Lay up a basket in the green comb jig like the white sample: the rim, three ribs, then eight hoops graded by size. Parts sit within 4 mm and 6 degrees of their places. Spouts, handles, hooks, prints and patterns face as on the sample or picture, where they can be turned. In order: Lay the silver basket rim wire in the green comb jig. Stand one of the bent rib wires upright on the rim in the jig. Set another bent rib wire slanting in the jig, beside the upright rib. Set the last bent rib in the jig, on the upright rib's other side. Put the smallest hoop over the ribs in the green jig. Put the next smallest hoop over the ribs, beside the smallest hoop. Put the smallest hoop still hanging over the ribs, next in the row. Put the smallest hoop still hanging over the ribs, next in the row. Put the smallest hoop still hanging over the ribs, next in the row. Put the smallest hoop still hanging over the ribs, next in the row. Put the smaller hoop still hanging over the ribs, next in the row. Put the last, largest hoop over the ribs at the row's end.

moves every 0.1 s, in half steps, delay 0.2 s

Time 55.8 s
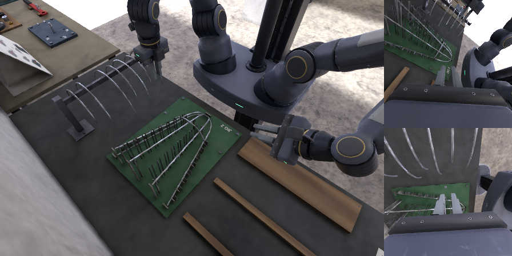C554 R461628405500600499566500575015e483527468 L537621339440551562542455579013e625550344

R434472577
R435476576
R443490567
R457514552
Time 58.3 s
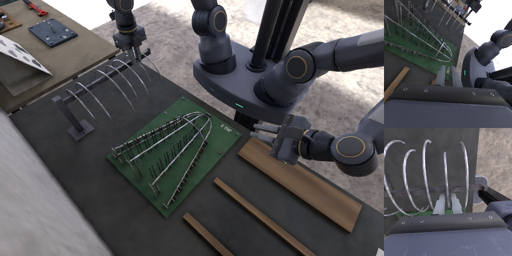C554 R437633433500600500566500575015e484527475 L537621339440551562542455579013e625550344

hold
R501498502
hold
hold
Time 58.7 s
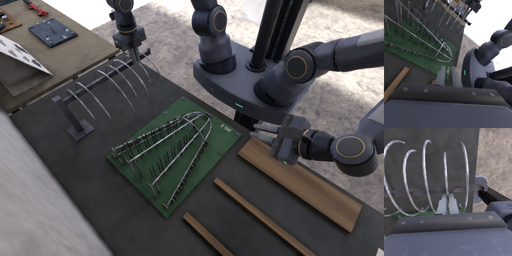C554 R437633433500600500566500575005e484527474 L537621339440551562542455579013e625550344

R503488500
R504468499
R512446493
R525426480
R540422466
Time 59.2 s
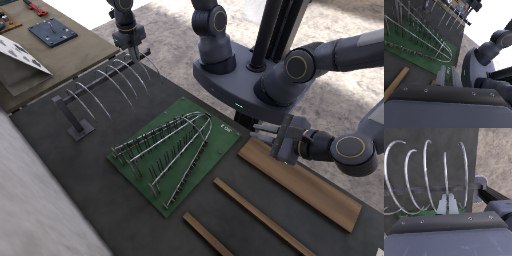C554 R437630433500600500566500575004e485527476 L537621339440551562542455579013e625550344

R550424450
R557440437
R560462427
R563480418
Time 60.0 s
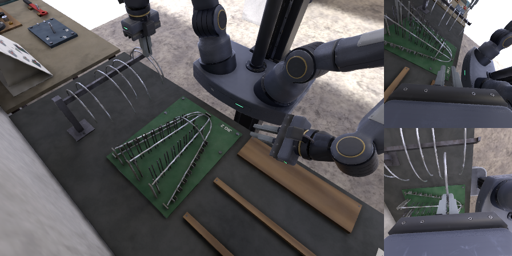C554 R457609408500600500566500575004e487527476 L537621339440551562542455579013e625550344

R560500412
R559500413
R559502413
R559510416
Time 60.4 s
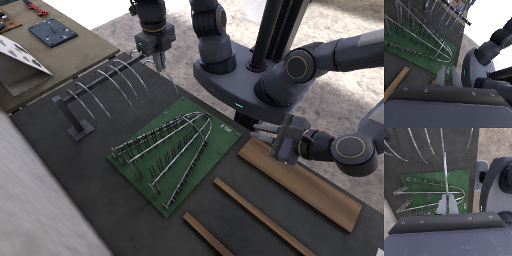C554 R469609391500600501566500575004e482527463 L537621339440551562542455579013e625550344

R557526420
R548548432e493520417
R538572445
R524588466
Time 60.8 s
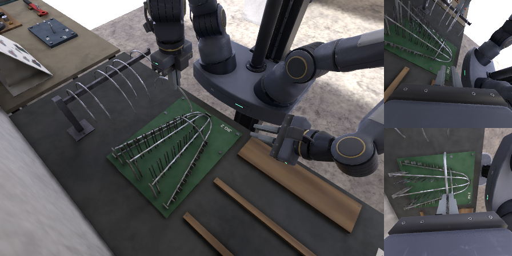C554 R483612371500600500566500575004e481529445 L537621339440551561542455579013e625550344

R513596485
R505590496
R500578503
R498558504
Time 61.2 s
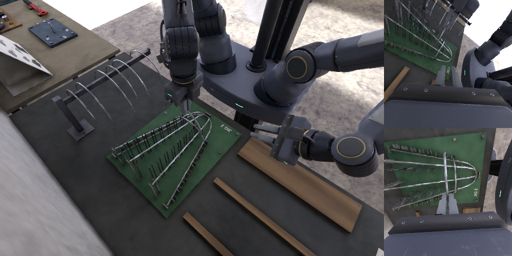C554 R489630361500600500566500575004e480534430 L537621339440551562542455579013e625550344

R498540504
R500522503500502500500
hold
hold
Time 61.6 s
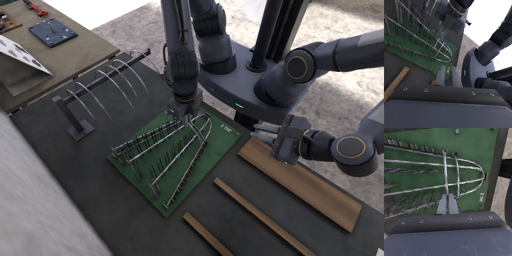C554 R489644361500600500566500575004e479537423 L537621339440551562542455579013e625550344

hold
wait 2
R498498504
hold
hold
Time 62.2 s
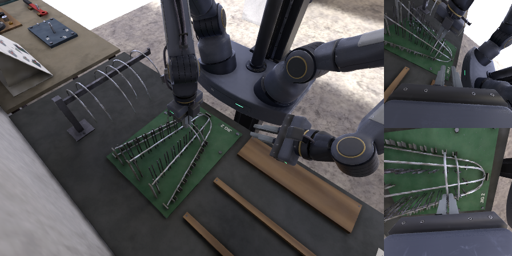C554 R489645361500600500567500575004e479538422 L537621339440551562542455579013e625550344

hold
R500508503497498502500
R500518503494498502500
R500522503
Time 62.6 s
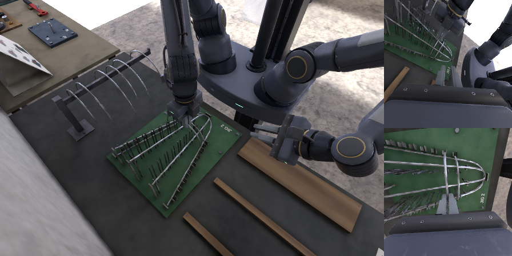C554 R489645361500600500567500575004e479538423 L537621339440551562542455579013e625550344

R500524503e491512489
R500524503
R500520503
R500510503
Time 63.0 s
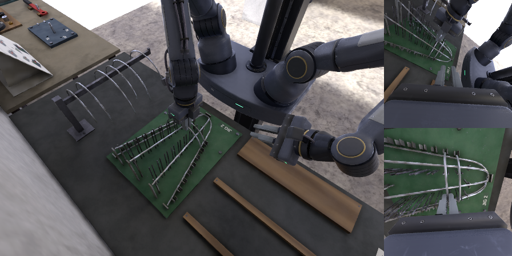C554 R489649361499600498566502575004e479539421 L538621339440551562542455579013e625550344

hold
hold
hold
R500498503500500500511
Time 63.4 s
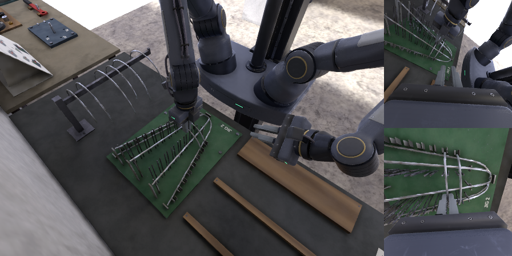C554 R489652361499600498566502575004e478540419 L537621339440551562542455579013e625550344

hold
hold
hold
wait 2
R500488503
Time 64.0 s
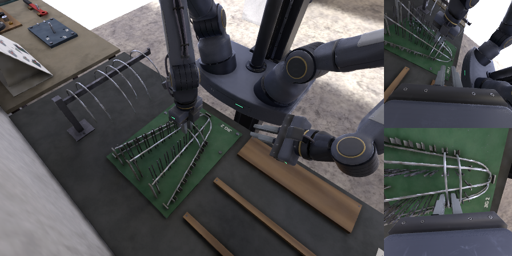C554 R489652362499600498566502575015e478540419 L537621339440551562542455579013e625550344

R500470503
R487448505
R467432510
R441436516
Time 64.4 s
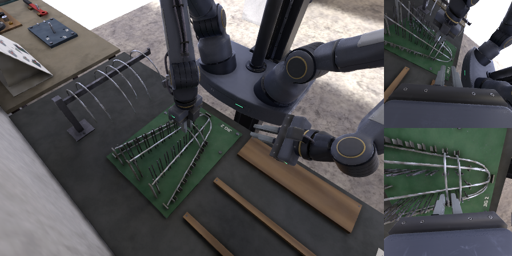C554 R489650362499600498566502575015e479539421 L537621339440551562542455579013e625550344

R418454521
R403468525
R397474525
R399476523
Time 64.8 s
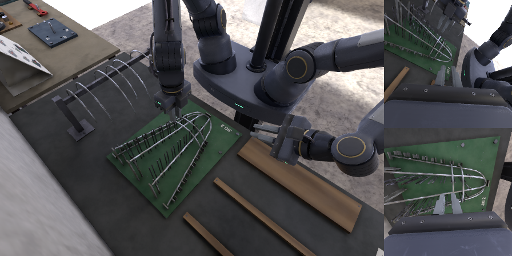C554 R480638363499600498566502575015e476535431 L538621339440551562543455579013e625550344

R399476523e469510525
R400476525502500499500
R399476523
R400476522
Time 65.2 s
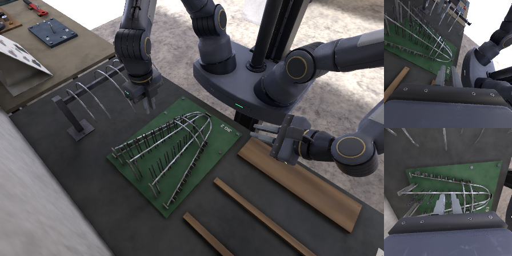C554 R458633368499600498566502575015e470536438 L537621339440551562542455579013e625550344

R400476525
R400476525
R402478524501500502500
R400478522
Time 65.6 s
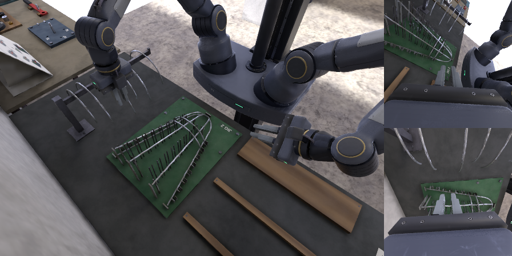C554 R434627374500600499566501575015e464539441 L537621339440551562542455579013e625550344

R400476522
R402478524
R405482524
R416496520
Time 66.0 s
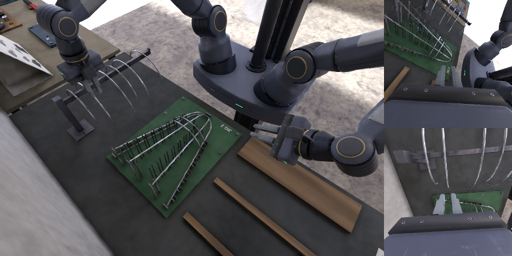C554 R415623378500600499566501575015e458544440 L537621339440551561542455579013e625550344

R436518515
R462530510
R485528507
R497518502500502500500e490512500
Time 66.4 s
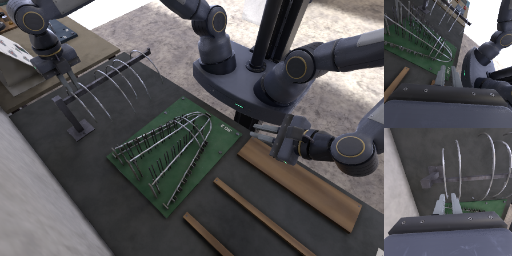C554 R394622382500600499566500575015e450553436 L537621339440551561542455579013e625550344

R501508502e493508501
Re497504500
hold
hold
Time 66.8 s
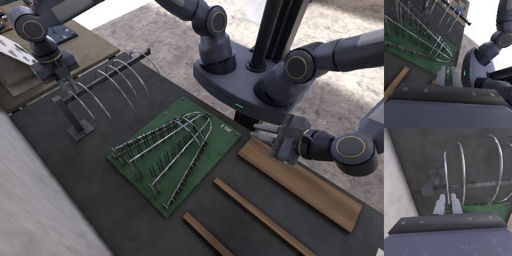C554 R392626383500600500566500575015e448555436 L537621339440551562542455579013e625550344

hold
hold
R503500500
hold
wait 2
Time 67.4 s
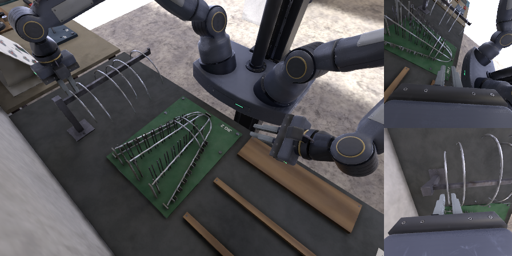C554 R392626382500600500566500575015e448555436 L537621339440551562542455579013e625550344

R501512502
R503526500502498499500
R503530500
R501524502
R502514503
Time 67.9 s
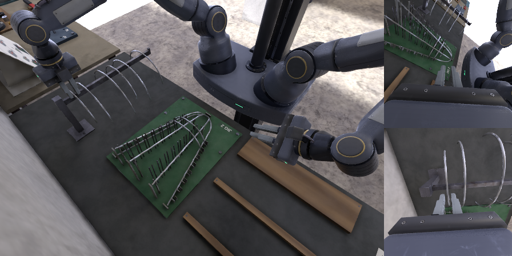C554 R393629382501600500566499575015e448556436 L537621339440551562542455579013e625550344

hold
hold
hold
R500500503500500500485
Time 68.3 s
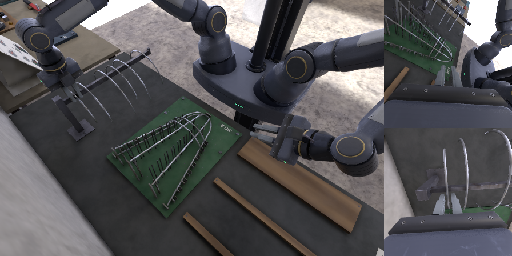C554 R393633382501600500566499575015e447557435 L537621339440551562542455579013e625550344

hold
hold
R501498502
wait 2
R503486500
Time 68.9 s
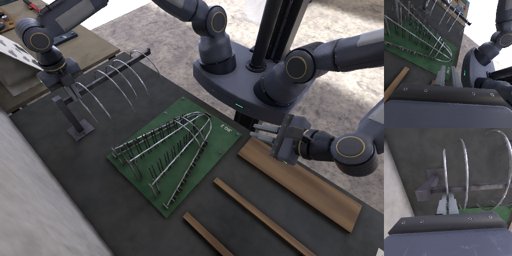C554 R392633382501600501566499575004e447557435 L537621339440551562542455579013e625550344

R504466499
R514440492
R527420479
R545414467
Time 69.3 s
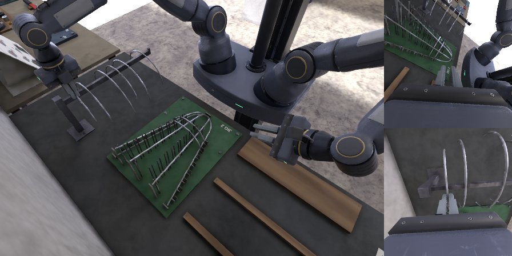C554 R393630382501600501566499575004e448556435 L537621339440551562542455579013e625550344

R562418459500500503500
R579436461
R595458466
R603478473
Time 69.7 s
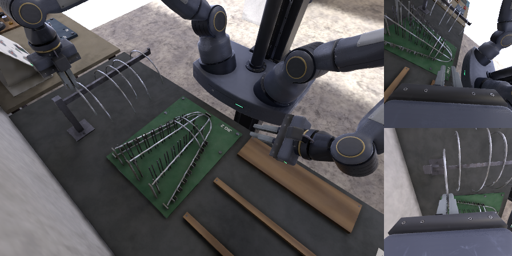C554 R404611374499600500566500575004e454550434 L537621339440551562542455579013e625550344

R610490475e535466516
R612496478
R611498479
R615498478
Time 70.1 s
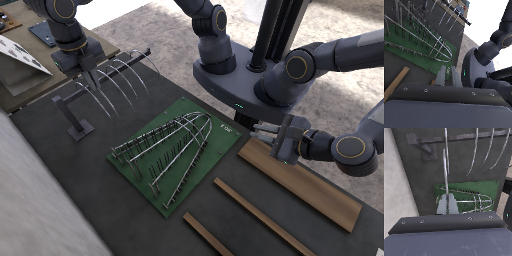C554 R426607368499600500566501575004e463541436 L537621339440551562543455579013e625550344

R611498479
R612500478
R609500480
R609506480
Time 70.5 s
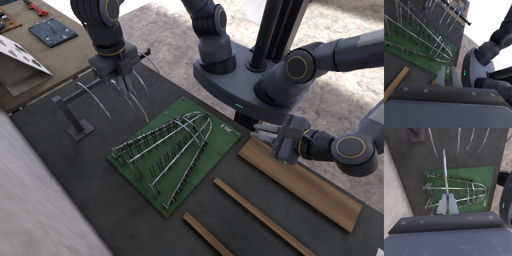C554 R450607363499600500566500575004e471536437 L537621339440551562543455579013e625550344

R606516480
R599540481
R580564485e508508468
R555586492
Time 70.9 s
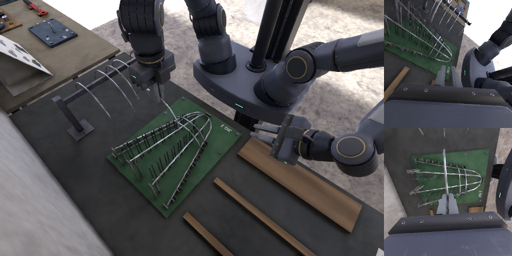C554 R473610358499600500566500575004e477533434 L537621339440551562543455579013e625550344

R530598497
R516598500
R504584502
R500566503
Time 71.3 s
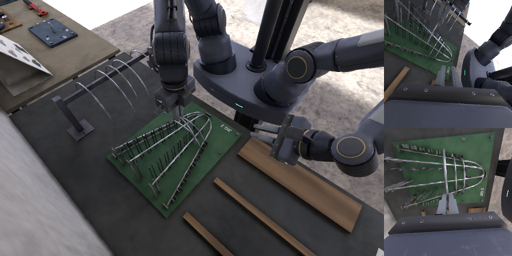C554 R483627355499600501566500575004e479536427 L537621339440551562542455579013e625550344

R500544503
R500524503
R498508504
hold
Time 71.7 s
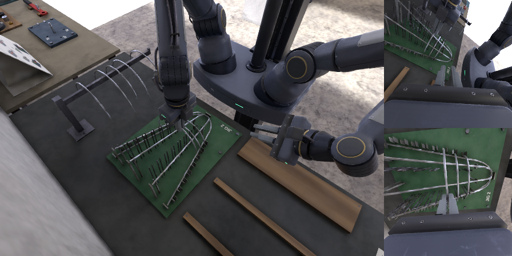C554 R484642355500600500566500575004e478540421 L537621339440551562542455579013e625550344

R500498503
hold
R501504502499502498500
R500512503
R500522503497500500500
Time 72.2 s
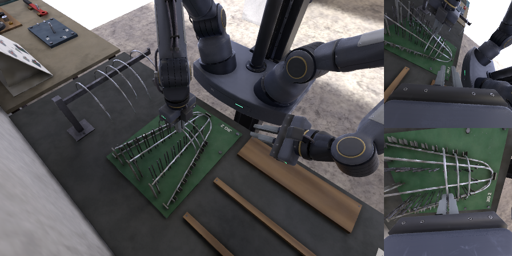C554 R484643355499600500566500575004e478540420 L537621339440551562542455579013e625550344

R500524503497500500500
R501524504
R500522503
R500516503
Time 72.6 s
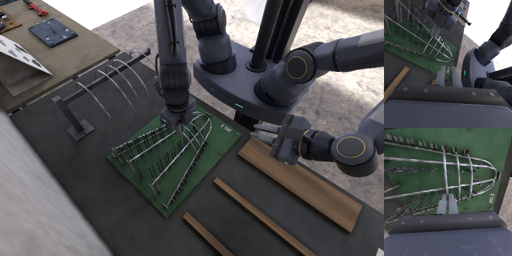C554 R484647355500600499566501575004e477541419 L537621339440551562542455579013e625550344

hold
hold
hold
hold
hold
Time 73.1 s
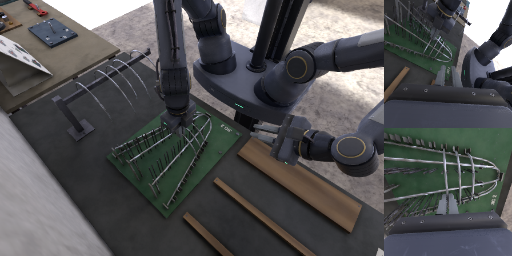C554 R484650355500600499566501575004e477542417 L537621339440551562542455579013e625550344

R498498504
hold
hold
hold
R500500503500500500511
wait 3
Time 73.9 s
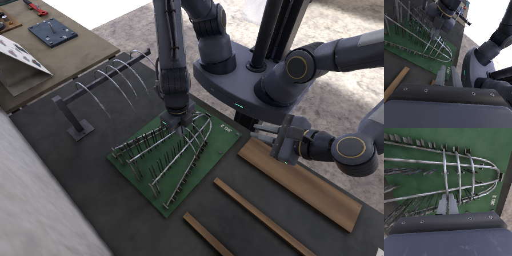C554 R484650355500600499566501575004e477542417 L537621339440551562542455579013e625550344

hold
R500498503
R498486504
R498466504e495492519
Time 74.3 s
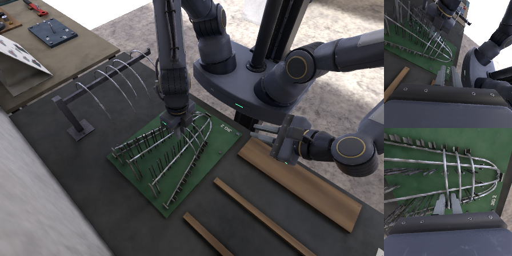C554 R483650355500600499566501575015e477542417 L537621339440551562542455579013e625550344

R494444518e494480538
R484430541
R471434566
R461454586
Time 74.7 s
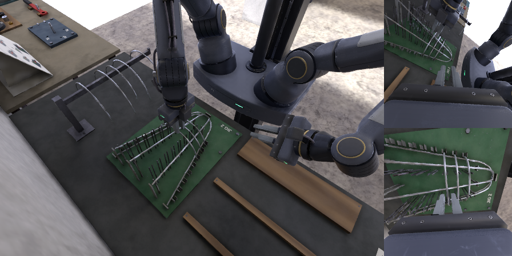C554 R482642358500600499566501575015e476540421 L537621339440551562543455579013e625550344

R455470599
R456476603
R456476603
R453476603503500500500
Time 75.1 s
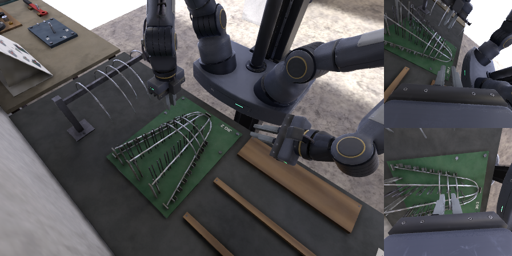C554 R474633376500600498566501575015e475532440 L537621339440551562543455579013e625550344

R453476603
R455476601
R455476604
R457476600
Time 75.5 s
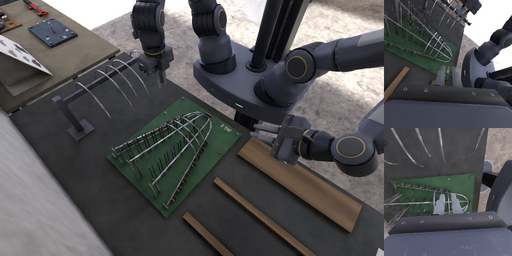C554 R464628397500600499566501575015e479528460 L537621339440551562543455579013e625550344

R457476600
R457476600
R453476603
R455478599
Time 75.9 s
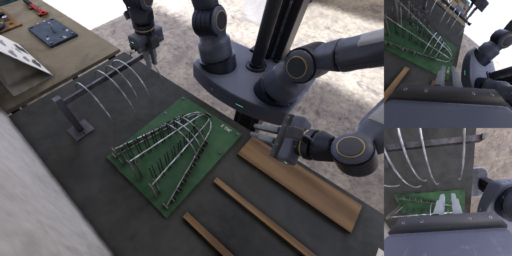C554 R455623419501600499566500575015e487527477 L537621339440551562543455579013e625550344

R460492588
R471516566
R481532543
R492532522
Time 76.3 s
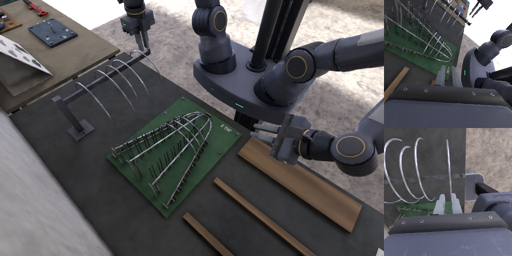C554 R447620436501600499566500575015e496527486 L537621339440551562543455579013e625550344

R499522508
R501510502501500502500
hold
hold
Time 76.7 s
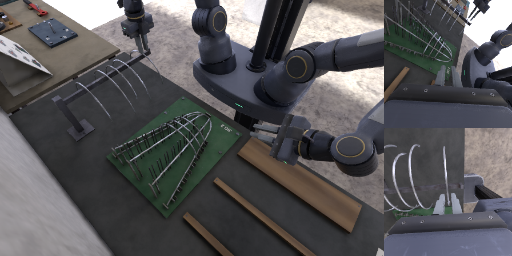C554 R444626442501600499566500575015e496527485 L537621339440551562542455579013e625550344

hold
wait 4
R500512500
R502526499
R503532500
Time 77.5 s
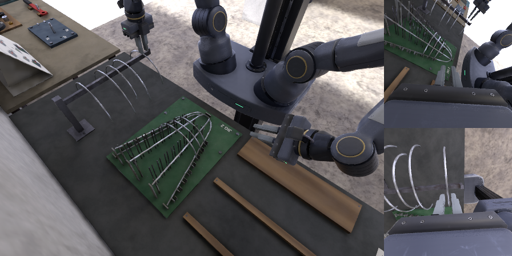C554 R444626442500600500566500575015e495527485 L537621339440551562542455579013e625550344

R503526500
R501514502500500500500
hold
hold
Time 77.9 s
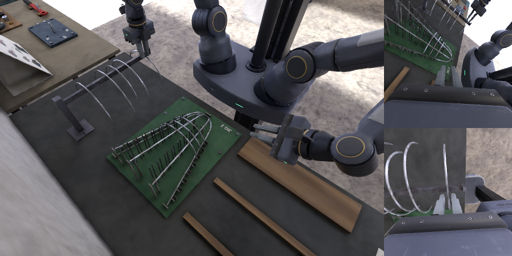C554 R445632441500600500566500575015e492527482 L537621339440551562542455579013e625550344

hold
R500480500
R495460494
R480446478
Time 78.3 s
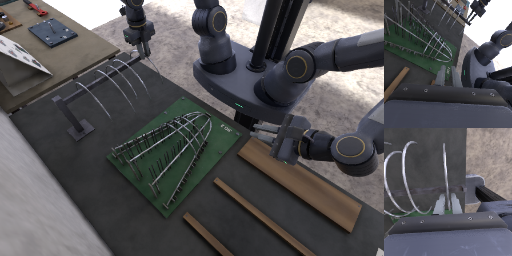C554 R445633441500600500566500575015e492527482 L537621339440551562542455579013e625550344

R462448458
R445458439
R437476430
R435486427
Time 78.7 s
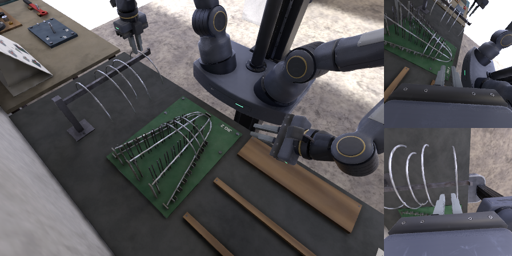C554 R440623436500600500566500575015e491527482 L537621339440551561542455579013e625550344

R438496431
R452514449
R470530468
R486532486
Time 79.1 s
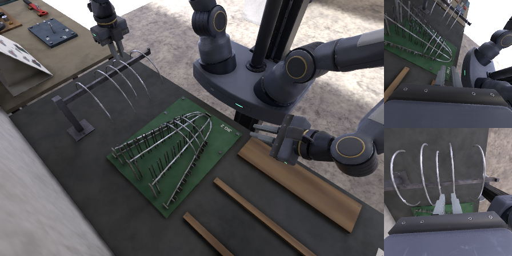C554 R426620421501600500566499575015e479528469 L537621339440551561542455579013e625550344

R495526497
R498514501
R501504502
hold
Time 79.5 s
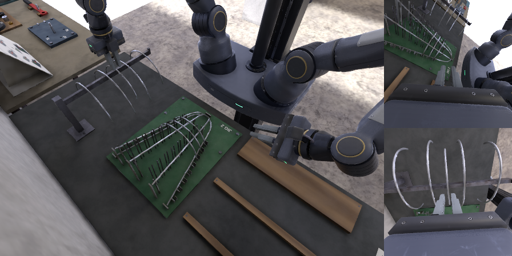C554 R422626416500600500566500575015e473531463 L537621339440551561542455579013e625550344

hold
R500512503
R501526504
R502530503
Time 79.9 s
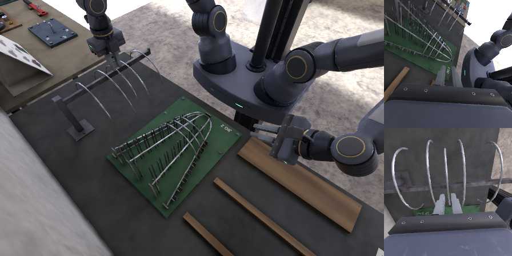C554 R422627416500600500566500575015e473531463 L537621339440551562542455579013e625550344

R502524503
R502514503
hold
hold
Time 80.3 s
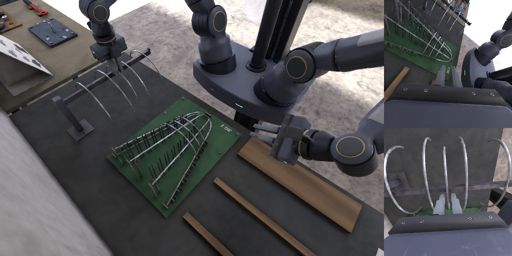C554 R422632416500600500566500575015e471532461 L537621339440551562542455579013e625550344

hold
R501500502500500500485
hold
hold
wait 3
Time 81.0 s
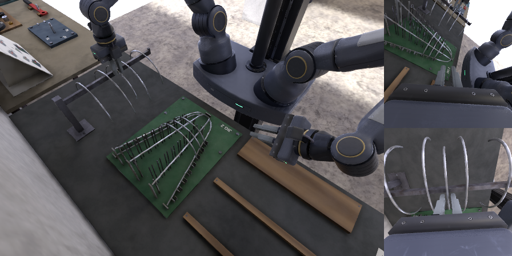C554 R422633416500600500566500575007e471532461 L537621339440551562542455579013e625550344

R501488502
R503468500
R509442493
R522424483
